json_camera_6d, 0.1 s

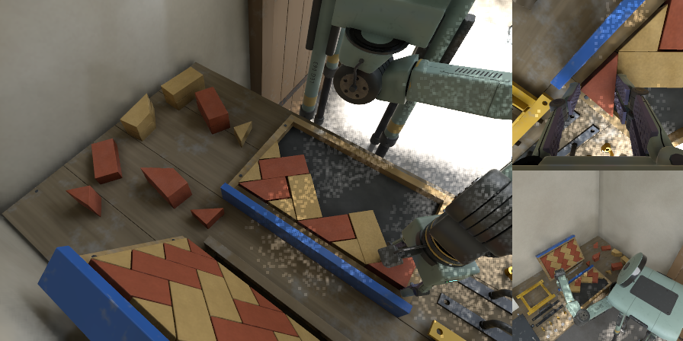R 254 176 531, 0 54 84, -15 -83 53, 50. Base. Camera 1454, -1 -54 -84
{"arm": {"position": [0.254, 0.176, 0.531], "rotation": [-0.989, 0.128, -0.079, -0.150, -0.834, 0.530], "gripper": 0.050}, "base": [0.000, 0.000, 0.000]}

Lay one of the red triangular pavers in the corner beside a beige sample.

{"arm": {"position": [0.254, 0.176, 0.532], "rotation": [-0.989, 0.128, -0.078, -0.150, -0.835, 0.530], "gripper": 0.065}, "base": [0.000, 0.000, 0.000]}
